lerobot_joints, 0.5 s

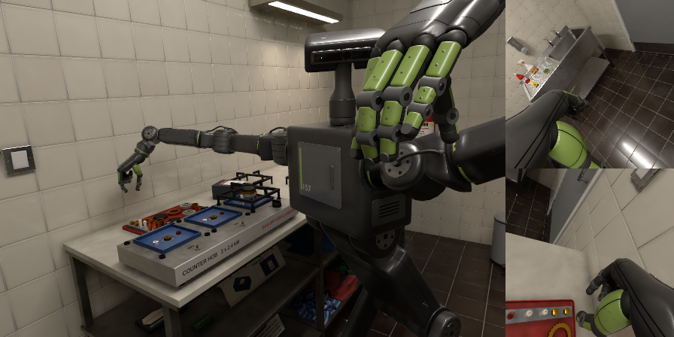R joints 86 79 -75 46 99 -65 -32, 456 -701 1030, 0 -1 -100, 100 -9 0, 16, tips 14 25 125, 15 68 125, 6 43 75, -10 40 67, -21 39 60. L joints 27 114 16 101 114 -90 16, 326 426 1301, 0 0 -100, -100 0 0, 96, tips 15 12 123, 21 -106 124, 4 -106 125, -13 -107 122, -28 -104 102. Torso joints 430. Base. Camera 598 635 1350, -44 -87 -21, -88 46 -6
{"right_j1.pos": 86.2, "right_j2.pos": 79.0, "right_j3.pos": -74.5, "right_j4.pos": 46.0, "right_j5.pos": 99.3, "right_j6.pos": -65.5, "right_j7.pos": -31.6, "right_grip.pos": 16, "right_thumb_x.pos": 14.4, "right_thumb_y.pos": 24.8, "right_thumb_z.pos": 124.6, "right_index_x.pos": 15.1, "right_index_y.pos": 67.7, "right_index_z.pos": 125.0, "right_middle_x.pos": 6.1, "right_middle_y.pos": 43.3, "right_middle_z.pos": 74.6, "right_ring_x.pos": -9.9, "right_ring_y.pos": 40.2, "right_ring_z.pos": 66.6, "right_little_x.pos": -21.3, "right_little_y.pos": 39.4, "right_little_z.pos": 59.8, "left_j1.pos": 26.8, "left_j2.pos": 114.4, "left_j3.pos": 15.6, "left_j4.pos": 100.5, "left_j5.pos": 114.5, "left_j6.pos": -89.7, "left_j7.pos": 16.0, "left_grip.pos": 100, "left_thumb_x.pos": 15.0, "left_thumb_y.pos": 12.0, "left_thumb_z.pos": 123.1, "left_index_x.pos": 21.1, "left_index_y.pos": -105.7, "left_index_z.pos": 124.2, "left_middle_x.pos": 4.0, "left_middle_y.pos": -106.2, "left_middle_z.pos": 125.3, "left_ring_x.pos": -12.5, "left_ring_y.pos": -106.9, "left_ring_z.pos": 121.5, "left_little_x.pos": -28.1, "left_little_y.pos": -104.4, "left_little_z.pos": 102.2, "t1.pos": 430.5, "forward.pos": 0.0, "left.pos": 0.0, "turn_left.pos": 0.0}

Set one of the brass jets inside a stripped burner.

{"right_j1.pos": 72.9, "right_j2.pos": 78.8, "right_j3.pos": -75.5, "right_j4.pos": 46.1, "right_j5.pos": 109.2, "right_j6.pos": -54.1, "right_j7.pos": -35.4, "right_grip.pos": 16, "right_thumb_x.pos": 14.4, "right_thumb_y.pos": 24.8, "right_thumb_z.pos": 124.3, "right_index_x.pos": 14.9, "right_index_y.pos": 68.1, "right_index_z.pos": 125.0, "right_middle_x.pos": 6.1, "right_middle_y.pos": 43.2, "right_middle_z.pos": 74.7, "right_ring_x.pos": -9.8, "right_ring_y.pos": 40.2, "right_ring_z.pos": 66.1, "right_little_x.pos": -21.3, "right_little_y.pos": 39.4, "right_little_z.pos": 59.5, "left_j1.pos": 26.8, "left_j2.pos": 114.4, "left_j3.pos": 15.6, "left_j4.pos": 100.5, "left_j5.pos": 114.5, "left_j6.pos": -89.7, "left_j7.pos": 16.0, "left_grip.pos": 100, "left_thumb_x.pos": 15.0, "left_thumb_y.pos": 12.0, "left_thumb_z.pos": 123.1, "left_index_x.pos": 21.1, "left_index_y.pos": -105.6, "left_index_z.pos": 124.2, "left_middle_x.pos": 4.0, "left_middle_y.pos": -106.2, "left_middle_z.pos": 125.3, "left_ring_x.pos": -12.6, "left_ring_y.pos": -106.9, "left_ring_z.pos": 121.5, "left_little_x.pos": -28.2, "left_little_y.pos": -104.4, "left_little_z.pos": 102.2, "t1.pos": 430.4, "forward.pos": 0.0, "left.pos": 0.2, "turn_left.pos": 0.0}
